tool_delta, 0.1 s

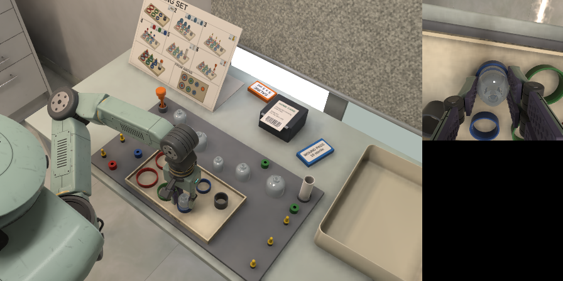R -71 977 598, 0 100 0, -86 0 51, 34. Base. Camera 1044, 0 77 64, 100 0 0

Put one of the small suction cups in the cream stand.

R500500506500500500496 B500500500
